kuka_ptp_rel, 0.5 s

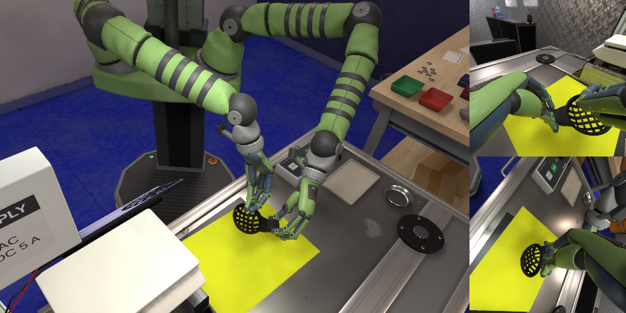R joints -25 78 36 61 -63 47 -59, 655 291 942, 60 -15 -79, -40 80 -46, 0, tips 16 40 145, 23 52 143, 6 47 144. L joints 64 53 45 105 -95 4 67, 650 374 865, 11 -55 -83, -98 -21 1, 29, tips 15 -18 147, 23 -60 144, 6 -64 145. Torso joints 528. Camera 1203 211 1625, -73 4 -68, -2 100 8

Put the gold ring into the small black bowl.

R: PTP_REL {A1 1.51, A2 -4.18, A3 -3.64, A4 4.89, A5 1.85, A6 -0.90, A7 15.69}
R: GRIP(15.2)
R: SET_thumb({thumb_x -0.1, thumb_y -10.6, thumb_z 0.1})
R: SET_index({index_x 0.0, index_y 5.2, index_z 0.8})
R: SET_middle({middle_x -0.1, middle_y 8.9, middle_z -0.2})
L: PTP_REL {A1 -0.02, A2 -0.02, A3 -0.03, A4 0.00, A5 0.06, A6 -0.03, A7 -0.04}
L: GRIP(13.8)
L: SET_middle({middle_x 0.2, middle_y 1.5, middle_z -0.5})
